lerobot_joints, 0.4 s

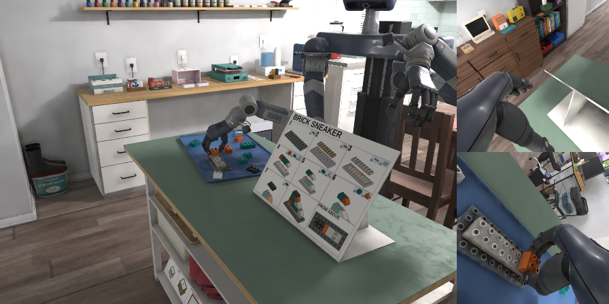R joints -37 42 56 88 -52 -69 -8, 559 -304 44, -10 -33 -94, 92 -39 4, 25, tips 13 29 124, 22 68 125, 5 69 125, -10 43 56, -22 42 51. L joints 75 86 -49 117 61 -108 86, 439 369 315, 34 -17 -93, -56 -83 -5, 96, tips 15 12 123, 21 -106 124, 4 -106 125, -13 -107 122, -28 -104 102. Torso joints 530. Base. Camera 1365 814 569, -58 -73 -36, -78 62 -1
{"right_j1.pos": -37.4, "right_j2.pos": 42.0, "right_j3.pos": 56.3, "right_j4.pos": 87.8, "right_j5.pos": -51.9, "right_j6.pos": -69.3, "right_j7.pos": -7.8, "right_grip.pos": 26, "right_thumb_x.pos": 12.8, "right_thumb_y.pos": 28.6, "right_thumb_z.pos": 123.5, "right_index_x.pos": 22.2, "right_index_y.pos": 68.2, "right_index_z.pos": 125.2, "right_middle_x.pos": 5.4, "right_middle_y.pos": 68.8, "right_middle_z.pos": 124.9, "right_ring_x.pos": -9.8, "right_ring_y.pos": 42.6, "right_ring_z.pos": 55.5, "right_little_x.pos": -21.9, "right_little_y.pos": 41.9, "right_little_z.pos": 50.5, "left_j1.pos": 75.4, "left_j2.pos": 86.5, "left_j3.pos": -49.4, "left_j4.pos": 116.6, "left_j5.pos": 61.3, "left_j6.pos": -107.8, "left_j7.pos": 86.5, "left_grip.pos": 100, "left_thumb_x.pos": 15.0, "left_thumb_y.pos": 12.0, "left_thumb_z.pos": 123.1, "left_index_x.pos": 21.1, "left_index_y.pos": -105.6, "left_index_z.pos": 124.2, "left_middle_x.pos": 4.0, "left_middle_y.pos": -106.2, "left_middle_z.pos": 125.3, "left_ring_x.pos": -12.6, "left_ring_y.pos": -106.9, "left_ring_z.pos": 121.5, "left_little_x.pos": -28.2, "left_little_y.pos": -104.4, "left_little_z.pos": 102.2, "t1.pos": 530.3, "forward.pos": 0.0, "left.pos": 0.0, "turn_left.pos": 0.0}

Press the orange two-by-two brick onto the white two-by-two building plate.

{"right_j1.pos": -36.8, "right_j2.pos": 42.8, "right_j3.pos": 56.0, "right_j4.pos": 88.1, "right_j5.pos": -51.9, "right_j6.pos": -70.6, "right_j7.pos": -8.9, "right_grip.pos": 10, "right_thumb_x.pos": 19.7, "right_thumb_y.pos": 66.4, "right_thumb_z.pos": 105.7, "right_index_x.pos": 21.4, "right_index_y.pos": 47.6, "right_index_z.pos": 118.2, "right_middle_x.pos": 5.9, "right_middle_y.pos": 48.8, "right_middle_z.pos": 116.7, "right_ring_x.pos": -9.9, "right_ring_y.pos": 42.1, "right_ring_z.pos": 56.0, "right_little_x.pos": -21.2, "right_little_y.pos": 41.1, "right_little_z.pos": 51.0, "left_j1.pos": 75.5, "left_j2.pos": 86.6, "left_j3.pos": -49.1, "left_j4.pos": 116.6, "left_j5.pos": 61.5, "left_j6.pos": -108.0, "left_j7.pos": 86.4, "left_grip.pos": 100, "left_thumb_x.pos": 15.0, "left_thumb_y.pos": 11.9, "left_thumb_z.pos": 123.1, "left_index_x.pos": 21.1, "left_index_y.pos": -105.6, "left_index_z.pos": 124.2, "left_middle_x.pos": 4.0, "left_middle_y.pos": -106.2, "left_middle_z.pos": 125.3, "left_ring_x.pos": -12.6, "left_ring_y.pos": -106.9, "left_ring_z.pos": 121.5, "left_little_x.pos": -28.2, "left_little_y.pos": -104.3, "left_little_z.pos": 102.2, "t1.pos": 529.6, "forward.pos": 0.0, "left.pos": 0.1, "turn_left.pos": 0.0}
